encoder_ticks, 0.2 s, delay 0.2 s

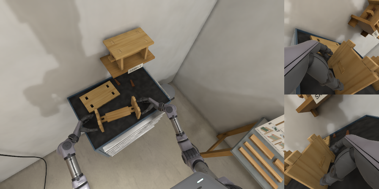R joints 22 13 81 70 -56 15, 631 -173 57, 8 92 -38, 100 -9 0, 86, tips 14 -5 124, 25 94 128, 5 98 126, -15 99 122, -38 96 106. L joints 29 13 70 76 -61 8, 647 174 58, 0 -93 -38, -100 0 -1, 88, tips 15 4 125, 25 -98 126, 5 -99 125, -15 -99 122, -39 -97 106. Torso joints 568. Base. Camera 321 80 1001, 37 -29 -88, -42 -90 11
2295,2192,2967,2850,1411,2223,86,14,-5,124,25,94,128,5,98,126,-15,99,122,-38,96,106,2373,2198,2849,2912,1357,2134,88,15,4,125,25,-98,126,5,-99,125,-15,-99,122,-39,-97,106,568,0,0,2048

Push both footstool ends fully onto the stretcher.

2299,2175,2965,2837,1406,2227,91,15,-7,124,26,101,126,5,101,126,-15,102,122,-39,98,105,2368,2183,2861,2893,1361,2143,93,15,7,125,25,-101,126,5,-101,125,-15,-101,122,-39,-97,106,568,0,0,2048
